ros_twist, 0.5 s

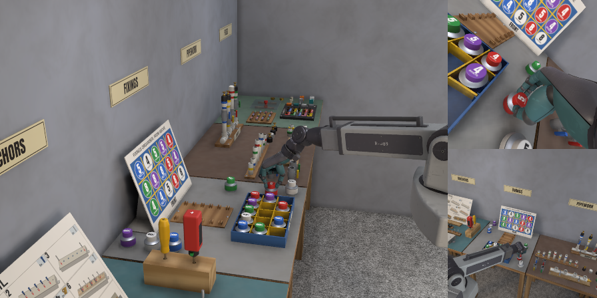R 601 -268 848, 0 0 -100, 100 -2 0, 26, tips 15 27 121, 23 67 123, 6 68 123, -8 30 74, -17 31 65. Base. Camera 428 1379 1639, 20 -91 -36, -98 -21 -1

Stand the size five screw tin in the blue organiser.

twist: {linear: {x: 0.001, y: 0.001, z: 0.083}, angular: {x: 0.00, y: 0.00, z: -0.01}}
gripper: {position: 0.011}
thumb: {thumb_x: 0.001, thumb_y: 0.003, thumb_z: 0.001}
index: {index_x: 0.000, index_y: 0.000, index_z: 0.000}
middle: {middle_x: 0.000, middle_y: -0.002, middle_z: 0.000}
ring: {ring_x: 0.001, ring_y: -0.003, ring_z: -0.011}
little: {little_x: 0.001, little_y: -0.001, little_z: -0.008}
cmd_vel: {linear: {x: 0.000, y: 0.000}, angular: {z: 0.000}}
